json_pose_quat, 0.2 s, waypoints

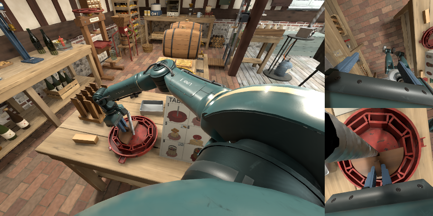R 520 -218 66, -23 -14 -96, -51 86 0, 15. L 334 363 536, 0 0 -100, 0 -100 0, 110. Base. Head -46 43. Camera 87 -59 598, 51 -53 -68, -72 -70 0
{"right": {"position": [0.520, -0.218, 0.066], "rotation": [0.132, 0.261, -0.955, 0.038], "gripper": 0.015}, "left": {"position": [0.334, 0.363, 0.536], "rotation": [0.000, 1.000, 0.000, 0.000], "gripper": 0.110}, "base": [0.000, 0.000, 0.000], "head": [-0.800, 0.749]}

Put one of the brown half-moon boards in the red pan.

{"right": {"position": [0.520, -0.218, 0.067], "rotation": [0.132, 0.265, -0.954, 0.038], "gripper": 0.029}, "left": {"position": [0.333, 0.363, 0.535]}, "base": [0.000, 0.000, 0.001], "head": [-0.796, 0.749]}
